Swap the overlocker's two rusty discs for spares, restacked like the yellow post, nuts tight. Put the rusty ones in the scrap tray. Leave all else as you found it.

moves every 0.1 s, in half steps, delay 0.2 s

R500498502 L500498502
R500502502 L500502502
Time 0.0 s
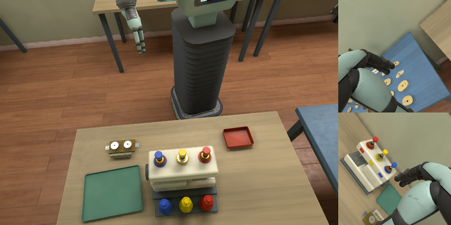C556 R467605399500600500525500403080t513490603i518589604m503590605e423560485 L656608421500600500475500597081t513510603i518411604m503411605e677593506

R500514502e506508500 L500514502e502500504
R500530502e512518502 L500530500e502508506
R500542500e514528502 L500542500e502522504
R500548498500500500500e512532500 L500548500500500500500e504528504
R500550500e502544498 L500550502e504532504
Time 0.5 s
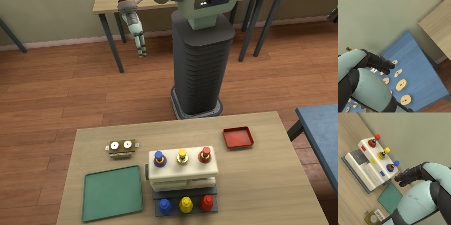C556 R467612399500600501525500403080t513490603i518589604m503590605e425564485 L656615420500600500475500597081t513510603i518411604m503411605e677595508

R500542504e492556496 L500542502e504530502
R498532504e488562494 L500532504e502528500
R498530504e486570490 L500530504e502528500
R502534502e486574486 L500534502e502530498
R504542496502500502500e492566480 L498536502e502532498
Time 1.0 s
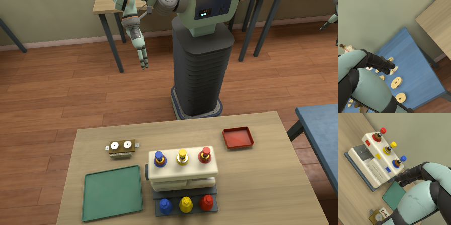C556 R467623398500600501525500403080t513490603i518589604m503590605e424575485 L656627420500600500475500597081t513510603i518411604m503411605e678602509

R504554490506500502500e500554476 L500536502e502532500
R504558488506500502500e504550474 L500536502e502532500
R504552490506500502500e504548478 L500530504e502530500
R502538494e506540484 L500516506e500526500
R500516500e504522492 L498502508e500514500
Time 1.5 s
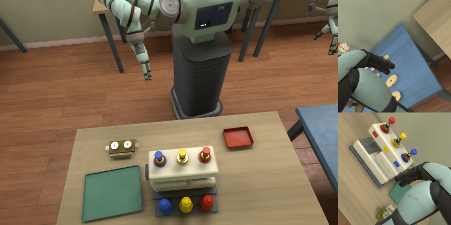C556 R468638396499600504525505403080t513490603i518589604m503590605e423592480 L656638420500600500475500597081t513510603i518411604m503411605e679611509

hold
hold
hold
R500502500
hold
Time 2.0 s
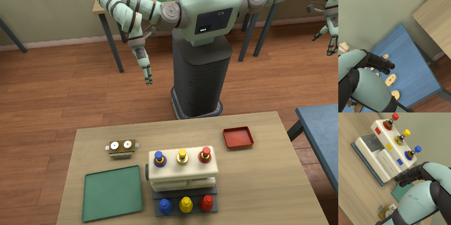C556 R468641396499600505525505403080t513490603i518589604m503590605e423597478 L656638421500600500475500597081t513510603i518411604m503411605e678613510

B503497498
B509490495
B517481492
B524473488
B530466484
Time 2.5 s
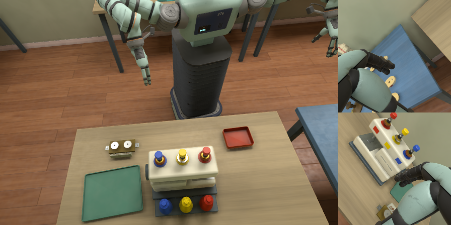C556 R466641394498600505524505403080t513490603i518589604m503590605e422597477 L654639418500600500476500597081t513510603i518411604m503411605e677614507

B536460482
B540456480
B541453478
B542452478
B543452478
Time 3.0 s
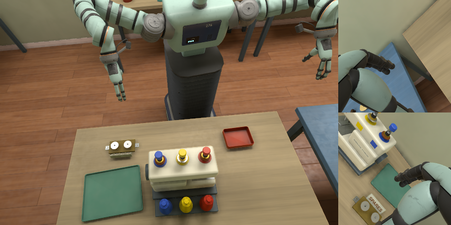C556 R441642375499600506517506402080t513490603i518589604m503590605e404598462 L630639386500600500483499598081t513510603i518411604m503411605e661614476

B541454479
B538457480
B534462482
B529468485
B522475489
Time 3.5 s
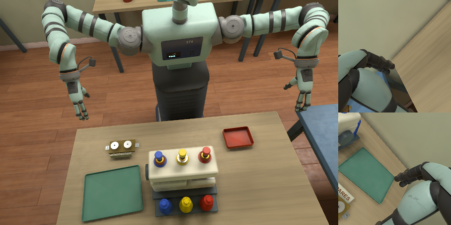C556 R409642356500600506509506401080t513490603i518589604m503590605e381597446 L598639351500600501491499600081t513510603i518411604m503411605e638613439

B515483492
B508492496
hold
hold
hold
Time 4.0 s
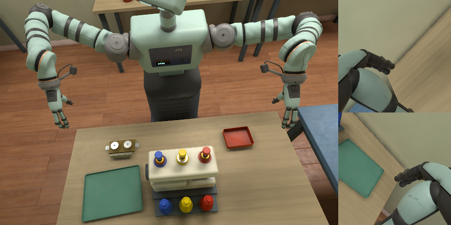C556 R397642349500600506506506400080t513490603i518589604m503590605e369597440 L585639338500600501494499600081t513510603i518411604m503411605e625613423

hold
hold
hold
hold
hold
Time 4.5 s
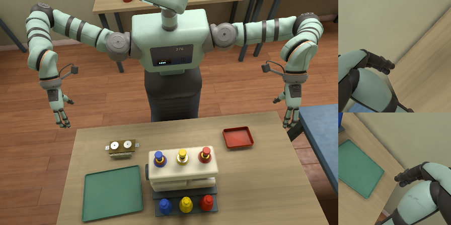C556 R398642349500600506506506400080t513490603i518589604m503590605e369597439 L586639339500600501494499600081t513510603i518411604m503411605e626614422

hold
R504498500500502498500
R510498498500504490500
R518494494500506482500
R528492492500512474500
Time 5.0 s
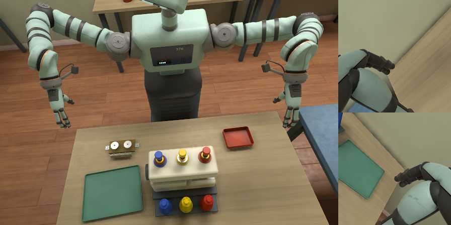C556 R398642349501600506505506400080t513490603i518589604m503590605e369598439 L586639339500600500494500600081t513510603i518411604m503411605e626613422

R540488490500516466500
R550484486502518458500
R558478482504522448500
R564470480508526438500
R568462480512530432500
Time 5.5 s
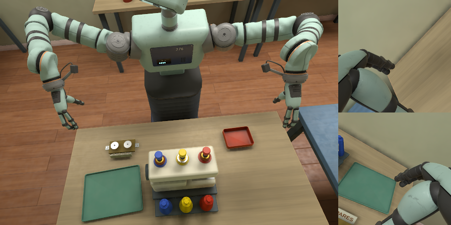C556 R410639345533594505493508401080t513490603i518589604m503590605e368599436 L586639339500600500494500600081t513510603i518411604m503411605e626613422

R570454478518532426500
R572442474526534418500
R570434472534536410500
R564426468542536404500
R558420466552534400500
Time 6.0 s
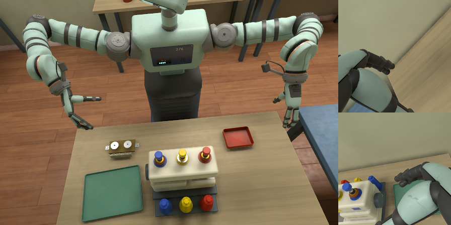C556 R433623337591541498479543412080t513490603i518589604m503590605e366603426 L586639339500600500494500600081t513510603i518411604m503411605e626613422

R552418464562532398500
R544418458572530394500
R536422454582526392500e506510446
R530430452592520392500e512504444
R528440450600514390500
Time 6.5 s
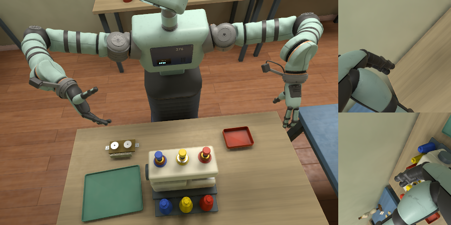C556 R447599325584458466528588460080t513490603i518589604m503590605e366607413 L586639339500600500494500600081t513510603i518411604m503411605e625613422

R528454448608510390500
R534468446618504388500
R544480446628500386500
R558492448632496388500
R572504454632494394500
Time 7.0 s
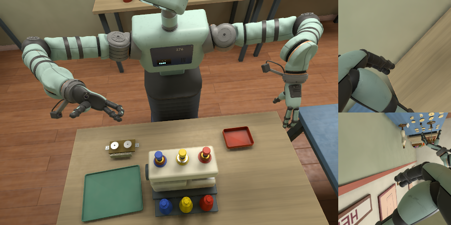C556 R453589309533463413592531522080t513490603i518589604m503590605e370607400 L586639339500600500494500600081t513510603i518411604m503411605e626614422

R582512464632492402500
R592514478630494412500e562470438
R598514488624496422500e566470444
R600520496618500434500e572468448
R596540500622512448500e578466454
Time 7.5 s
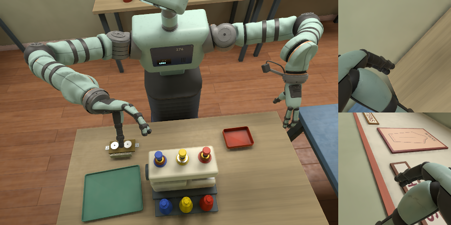C556 R476594298542549424567427490080t513490603i518589604m503590605e384601382 L586639339500600500494500600081t513510603i518411604m503411605e626613422

R578568508624528470500e578460466
R546594514614544492500e570468474
R516596522596556506500e560476480
R494588526582562514500e554482484
R482576530568564520500e554480488
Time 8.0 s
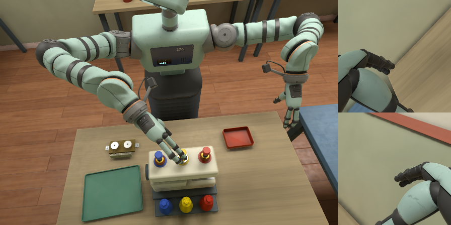C556 R496614301554584489528470409080t513490603i518589604m503590605e404591371 L587639339500600500494500600081t513510603i518411604m503411605e626613422

R474560532556566526500e554478492
R468546532542566528500e552480494
R464534532530562530500e548484496
R462522528522558530500e546488496
R462512524514552530500e544488498
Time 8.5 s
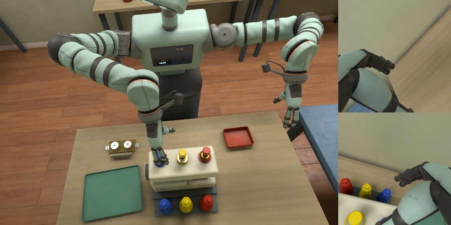C556 R489634311534594510462524411080t513490603i518589604m503590605e419584369 L587639339500600501494499600081t513510603i518411604m503411605e626613422

R464504522506546528500e540488500
R466496520502540526500e536490500
R470492516498534526500e534492500
R474490512496528522500e530494500
R480488510494524518500e524498500
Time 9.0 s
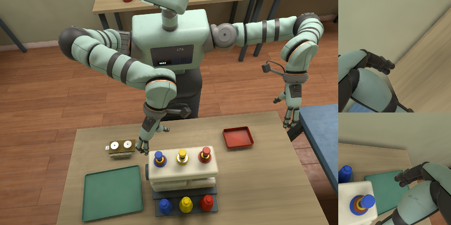C556 R480635316515599507426516435080t513490603i518589604m503590605e427581370 L587639339500600500494500600081t513510603i518411604m503411605e626613422

R484488508494518516500e520500498
R486492506496512512500e516500498
R490492504498508506500e508500500
hold
R498496502498500502500
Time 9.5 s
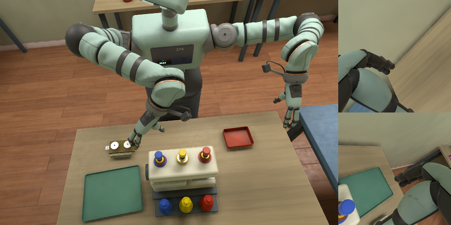C556 R475633317501600501414501449080t513490603i518589604m503590605e433579370 L587639339500600500494500600081t513510603i518411604m503411605e626613422

R498498502
R498498504500500500500
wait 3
Li501500500m501500500
Li502500500m502500500
hold
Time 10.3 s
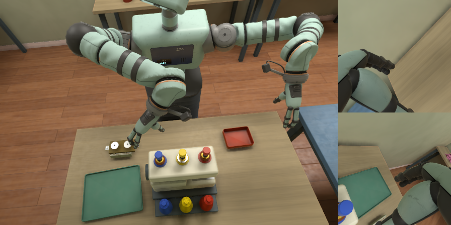C556 R475633317500600500414500450080t513490603i518589604m503590605e433579371 L587639339500600500494500600081t513510603i519411604m504411605e626613422

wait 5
Ri501500500
Rm501500500
Ri502500500
Rm502500500
hold
hold
hold
hold
R502504498500506500500t500504501i500492501m500495500 L496488502500506500500t500496501i500508501m500505500
R508514494500514500500t500510501i500487501m500489500e532506494 L494478500500514500500t500490501i500513501m500511500
R514528488500522500500t500511501i500486501m500488500e550508494 L488470498500522500500t500489501i500514501m500512500
R518538484498528500500t500513500i500489500m500488500 L480464496500530500500t500487500i500511500m500512500
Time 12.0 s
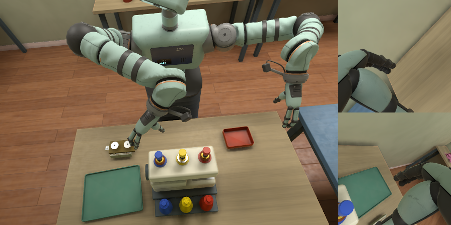C556 R476634317500600500412500453080t513491604i520584605m505587605e436579370 L586638339500600501497499600081t513508604i520416605m505413605e625613422

R516544486498532500500t500511500i500489500m500488500 L470464492500534500500t500489500i500511500m500512500
R510546490500532500500t500512500i500490500m500488500e556528490 L462468488500536500500t500489500i500510500m500512500
R504538494500522498500t500505500i500499500m500498500e546518496 L456472488498536500500t500495500i500501500m500502500
R500524500500514498500t501518498i500493499m500493499e530512498 L454478488498536500500t501482498i500507499m500507499
R498508504t500502500i500498500m500496500 L454482488500534500500t500497500i500502500m500504500
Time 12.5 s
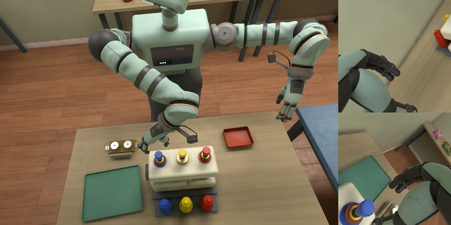C556 R480646313500600500402500478045t513509605i520566606m505568605e451584368 L579630336500600501527499596046t513491605i520434606m505432605e624617412

R498500504i500499500m500497500 L454486488500534500500i500501500m500503500
Rt500512498i499492499m500492499 L452488486500536500500t500488498i500508499m500508499
Rt500499500i500499500m500499500 L452490484500536500500t500501500i500501500m500501500
Rt500499500 L454494484500536500500
L452496486500534500500
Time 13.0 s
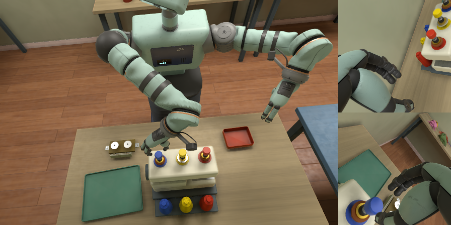C556 R480649313500600500402500482035t513516604i520563605m505564605e452585368 L568626332500600501555499583035t513484604i520437605m505436605e619620400

Ri500502500 L452496488498534502500i500498500
Ri500501500 L452498488498536502500
L452500486500536500500
L452502486500534500500
L454504486500534500500
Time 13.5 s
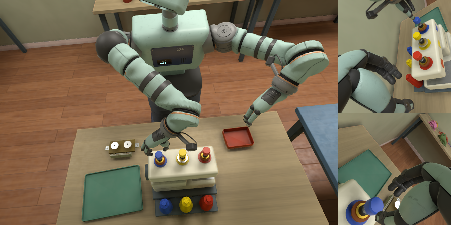C556 R480649313500600500402500482035t513515604i520563605m505564605e452585368 L554626327500600500582500557036t513485604i520437605m505437605e609623385

L454504486498536500500
L454506486498536500500
L454510486500534500500
L454512488500534500500
L454514488500536500500
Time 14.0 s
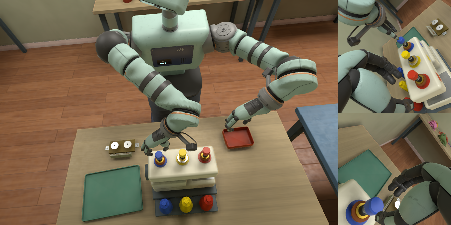C556 R480649313500600500402500482035t513515604i520563605m505564605e452585368 L542628322500600500597500526036t513485604i520437605m505437605e597625374

L456516488498536500500
L458520488498534500500
L460522488500534500500
L462526490500536500500
L466532492498536500500
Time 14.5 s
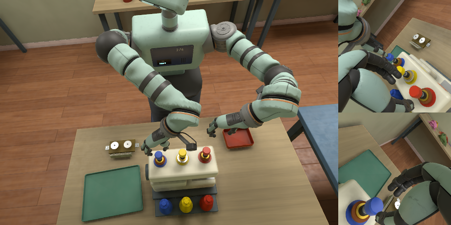C556 R480649313500600500402500482035t513515604i520563605m505564605e452585368 L530634318500600500600500492036t513485604i520437605m505437605e583626366

L472534494498534500500
L480536496500534500500
L486536498500532500500
L492530500500522500500
L496520502498514500500
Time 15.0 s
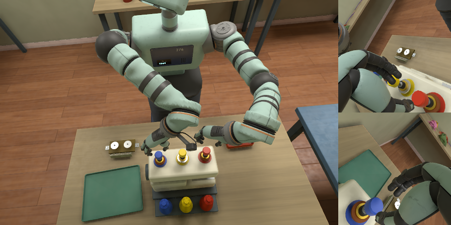C556 R480649313500600500402500482035t513515604i520563605m505564605e452585368 L523643315500600500592500462036t513485604i520437605m505437605e573628363

L498510504
hold
hold
hold
hold
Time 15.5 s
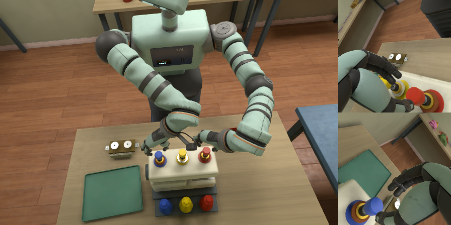C556 R480649313500600500402500482035t513515604i520563605m505564605e452585368 L522649315499600500587500450036t513485604i520437605m505437605e570630362

hold
R496494504 L498494504
L498494506
hold
L500496504
hold
L500498502
R500508502 L500508500
